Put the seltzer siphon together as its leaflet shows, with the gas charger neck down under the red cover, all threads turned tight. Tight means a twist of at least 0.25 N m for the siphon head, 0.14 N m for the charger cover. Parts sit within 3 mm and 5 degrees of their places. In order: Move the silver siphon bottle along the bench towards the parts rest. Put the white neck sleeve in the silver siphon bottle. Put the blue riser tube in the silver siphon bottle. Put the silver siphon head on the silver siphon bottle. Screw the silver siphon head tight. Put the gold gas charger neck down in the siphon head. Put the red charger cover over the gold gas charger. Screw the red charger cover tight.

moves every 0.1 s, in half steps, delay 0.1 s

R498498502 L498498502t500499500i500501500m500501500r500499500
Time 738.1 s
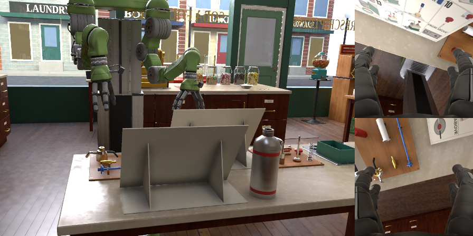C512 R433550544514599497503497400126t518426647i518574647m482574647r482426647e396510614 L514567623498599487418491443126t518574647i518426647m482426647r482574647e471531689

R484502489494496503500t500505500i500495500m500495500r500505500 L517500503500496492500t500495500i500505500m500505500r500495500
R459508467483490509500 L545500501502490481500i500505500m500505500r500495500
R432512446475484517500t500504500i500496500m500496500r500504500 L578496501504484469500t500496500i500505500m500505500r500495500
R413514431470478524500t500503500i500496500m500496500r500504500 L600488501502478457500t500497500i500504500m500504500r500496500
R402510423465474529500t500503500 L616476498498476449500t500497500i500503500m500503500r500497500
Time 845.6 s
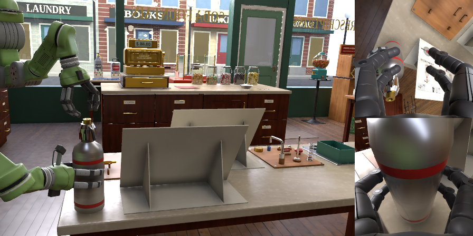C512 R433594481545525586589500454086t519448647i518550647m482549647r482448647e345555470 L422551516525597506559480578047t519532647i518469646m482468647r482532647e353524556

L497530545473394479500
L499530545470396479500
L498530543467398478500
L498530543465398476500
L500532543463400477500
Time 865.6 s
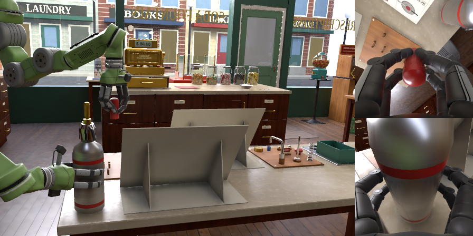C512 R433594481544525586589500454086t519448647i518550647m482549647r482448647e345554470 L444550526500600501430501428002t519509643i518491644m482492644r482510644e376509557

L475432401498504500500e512450445
L475432401498504500500
L473436405
Re502502498 L474438409500502500500e505444444
Re502504498 L479450423500502498500e507456450
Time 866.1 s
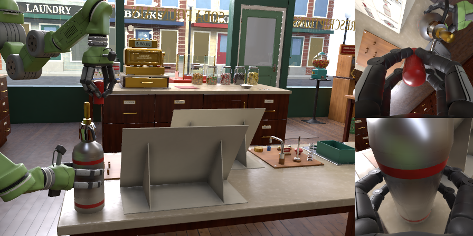C512 R433594481544525586589500454086t519448647i518550647m482549647r482448647e345555470 L437532499500600500428500431002t519509643i518491644m482492644r482510644e378493542

L482462440498502498500
L486482462
L492504479
L496512491
L496508499
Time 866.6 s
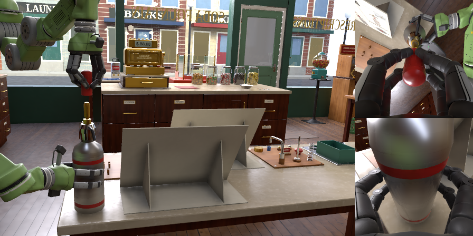C512 R433594481544525586589500454086t519448647i518550647m482549647r482448647e345555470 L434525484500600500427500431002t519509643i518491644m482492644r482510644e378486532

hold
L496498503
hold
L498500502500494500500
L496504503500484500500
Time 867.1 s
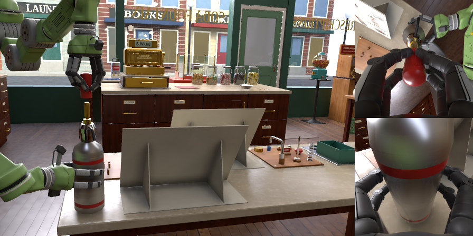C512 R433594481544525586589500454086t519448647i518550647m482549647r482448647e345555470 L434526483500600500427500431002t519509643i518491644m482492644r482510644e378487532

L496506503500476500500e502508498
L496506503500474500500
L496514503500478500500
L496528503500484498500
L496544503500490498500
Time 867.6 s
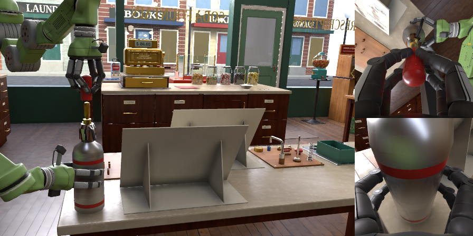C512 R433594481544525586589500454086t519448647i518550647m482549647r482448647e344556470 L434529483500600500442500419002t519509643i518491644m482492644r482510644e378488532

L496550503
L496548503e502544500
Re500506500 L496536503e504538499
Re507486495 L496526503
L498520502
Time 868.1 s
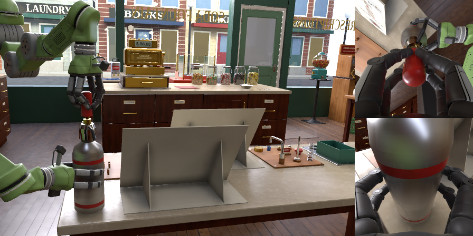C512 R433594481545525586589500454086t519448647i518550647m482549647r482448647e344557471 L434541483500600500445500416002t519509643i518491644m482492644r482510644e377499533

L496516503500518500500
L496510503500552500500
L496510503500582502500
L498508502500602502500
L498506502500610500500t499487493i500524487m500522487r500475486
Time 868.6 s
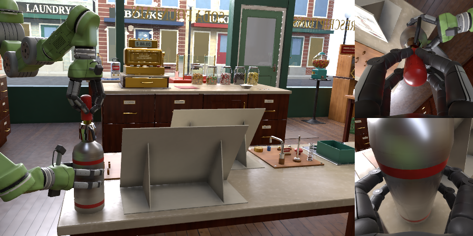C512 R433594481545525586589500454086t519448647i518550647m482549647r482448647e345554470 L433543483500600500421500439002t519509643i518491644m482492644r482510644e378502532

L496498501498612500500
L496498501500612500500
L496498501500612500500
L496498503500612500500
L496498503500612500500
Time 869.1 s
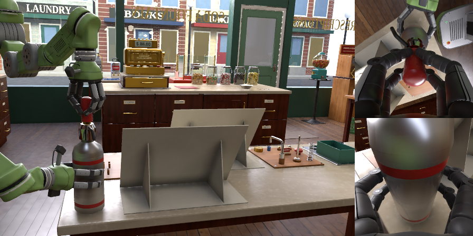C512 R433594481545525586589500454086t519448647i518550647m482549647r482448647e345554470 L434544483500600500408500538002t519509643i518491644m482492644r482510644e379507532

L496498503500612500500
L496498503500610500500
L496498503500612500500
L496498503500612500500
L496498503500612500500
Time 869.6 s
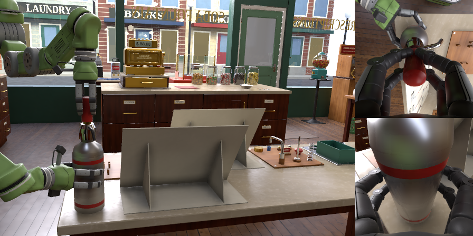C512 R433594481545525586589500454086t519448647i518550647m482549647r482448647e345554470 L434545483500600500487500599002t519509643i518491644m482492644r482510644e379510531

L496498503502610500500
L496498503502612500500
L498498502500612500500
L498498502500610500500
L496498503500612498500
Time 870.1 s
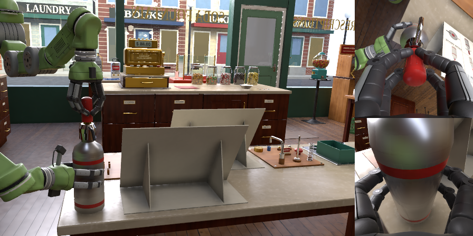C512 R433594481545525586589500454086t519448647i518550647m482549647r482448647e345554470 L434545483500600500585500553002t519509643i518491644m482492644r482510644e380510531

L496498503500612498500
L496498503500612500500
L498498502500612500500
L498498502500612498500
L496498503500612498500
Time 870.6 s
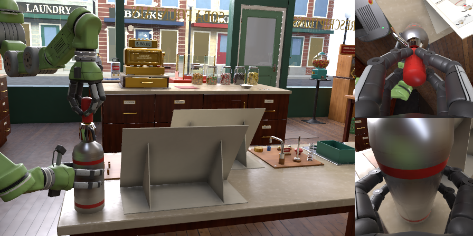C512 R433594481545525586589500454086t519448647i518550647m482549647r482448647e345554470 L434545483500600500593501462002t519509643i518491644m482492644r482510644e380510531

L496498503500612500500
L498498502500608500500
L498498502498600500500
L496498501498576500500
L496498501500538500500
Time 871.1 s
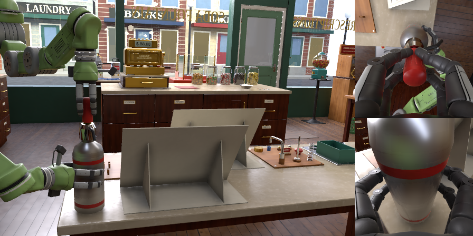C512 R433594481545525586589500454086t519448647i518550647m482549647r482448647e345554470 L434545483500600500511500401002t519509643i518491644m482492644r482510644e380510531

hold
hold
L496500503t499488494i500523487m500521488
Lt499493497i500516492m500514493r500483492
Lt499503501i500501499m500500499r500498499
Lt499510503i500491502m500489503r500509502
